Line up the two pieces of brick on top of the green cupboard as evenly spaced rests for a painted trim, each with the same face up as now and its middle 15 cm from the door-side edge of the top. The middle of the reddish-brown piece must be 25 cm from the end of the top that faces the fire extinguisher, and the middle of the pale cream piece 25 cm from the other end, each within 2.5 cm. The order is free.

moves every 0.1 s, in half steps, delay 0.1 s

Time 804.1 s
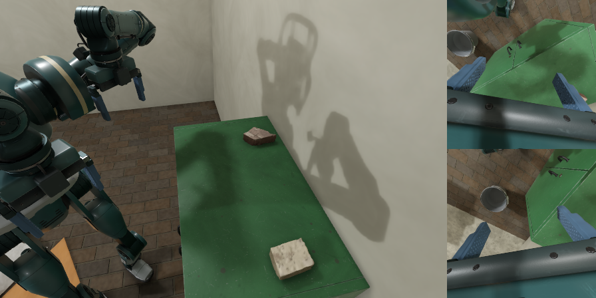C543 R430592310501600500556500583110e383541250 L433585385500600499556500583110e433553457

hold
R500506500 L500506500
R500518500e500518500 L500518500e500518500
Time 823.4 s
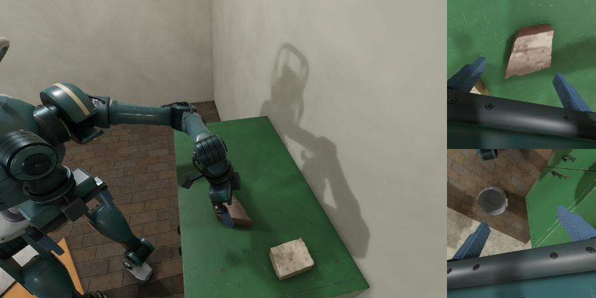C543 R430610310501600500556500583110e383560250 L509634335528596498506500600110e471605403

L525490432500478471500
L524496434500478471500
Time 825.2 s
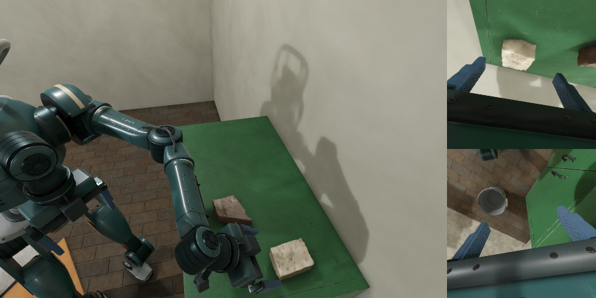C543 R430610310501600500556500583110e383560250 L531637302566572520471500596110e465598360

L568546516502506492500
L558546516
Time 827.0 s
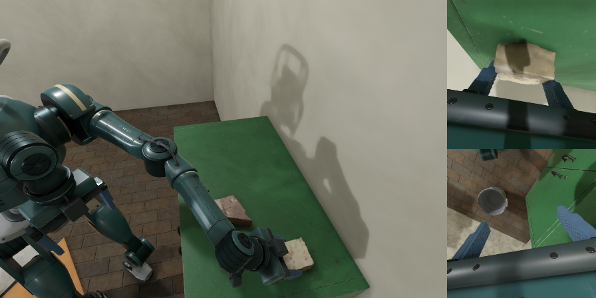C543 R430610310501600500556500583110e383560250 L546649306569570519474500597070e462603355

hold
hold
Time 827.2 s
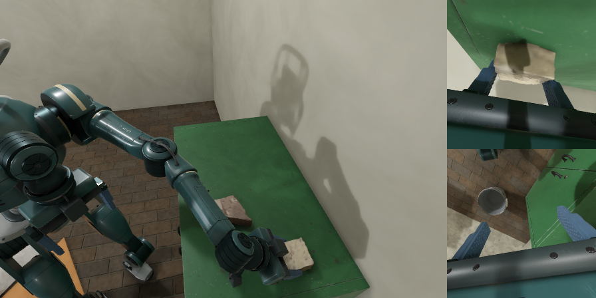C543 R430610310501600500556500583110e383560250 L546649306569570519474500597070e462603355

hold
hold
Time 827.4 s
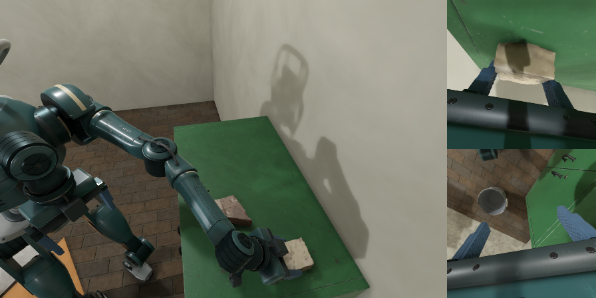C543 R430610310501600500556500583110e383560250 L546649306569570519474500597070e462603355

L500474502
L496450507500498500500
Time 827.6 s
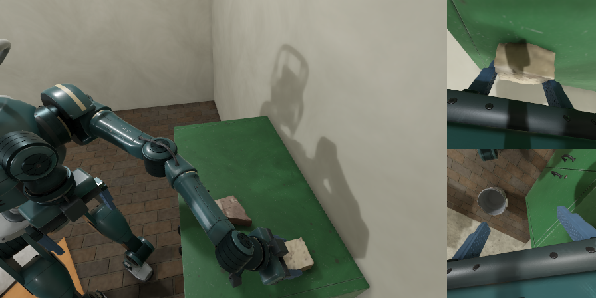C543 R430610310501600500556500583110e383560250 L546647306569570519474500597070e462602355

L486434526500496498500
L472438547500494498500
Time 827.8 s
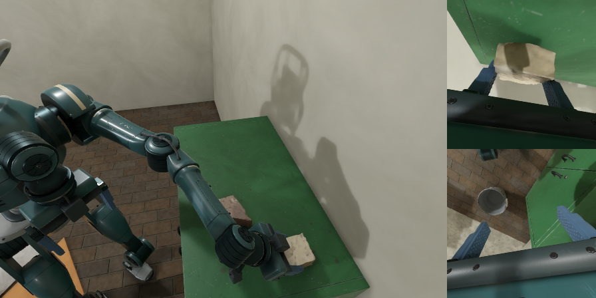C543 R430610310501600500556500583110e383560250 L544640308569570520473500596070e465599360

L462456572500492500500
L453478586500492500500
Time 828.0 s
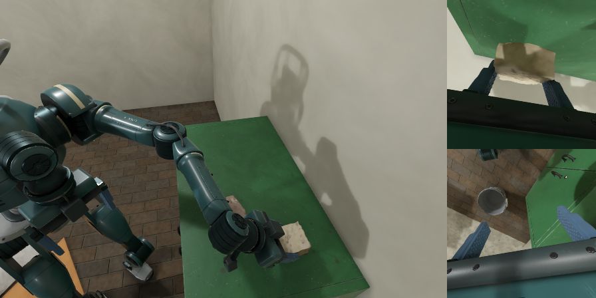C543 R430610310501600500556500583110e383560250 L540635316569570521470500596070e469597372

L448494591500490500500e518512608
L448500593500490500500e509516602
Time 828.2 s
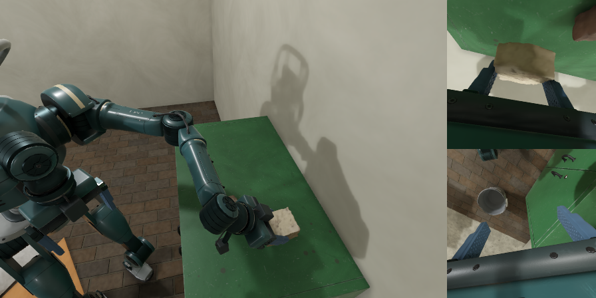C543 R430610310501600500556500583110e383560250 L535634326568570523468500595070e472598384

L450500592500490500500e503508595
L450500594500488500500e499492592
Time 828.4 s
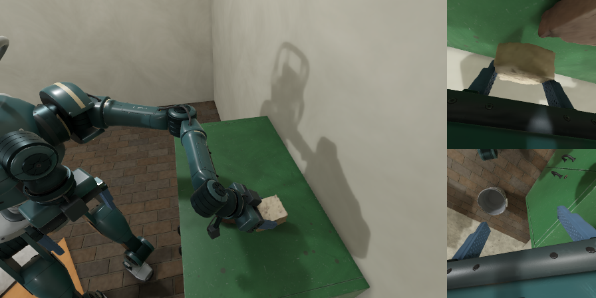C543 R430610310501600500556500583110e383560250 L529634336567570525464500593070e472599394

L448498593500488500500e494480587
L448498593502488500500e488486585
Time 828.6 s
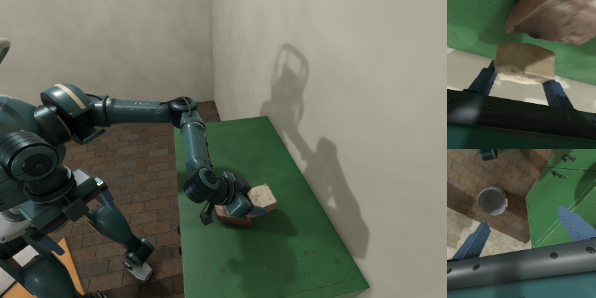C543 R430610310501600500556500583110e383560250 L524634346566570528461500592070e471597404

L448498593500488500500
L448500593500490500500
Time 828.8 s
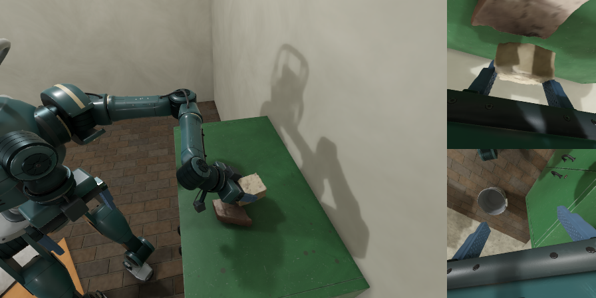C543 R430610310501600500556500583110e383561250 L518634356565570531457500590070e470596413

L448498591500490500500
L448498593500488500500
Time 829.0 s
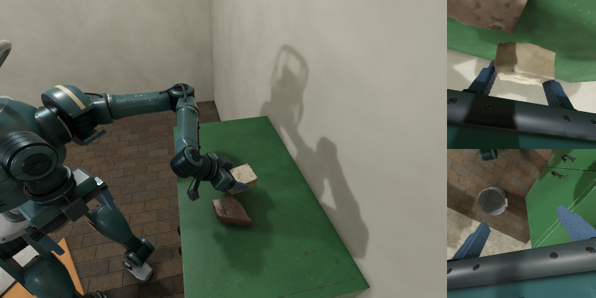C543 R430610310501600500556500583110e383560250 L513634366564570533454500589070e466596423

L448498593500490500500
L448500591500490500500
